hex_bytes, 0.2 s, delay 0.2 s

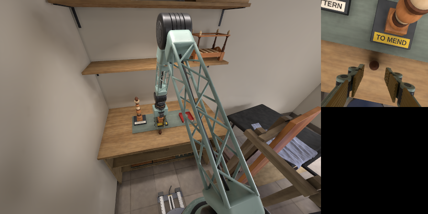R -3 813 714, 0 100 0, 96 0 27, 55. Base. Camera 934, 0 63 78, 100 0 0

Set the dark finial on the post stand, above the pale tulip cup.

80080089D800800800AF6800800800
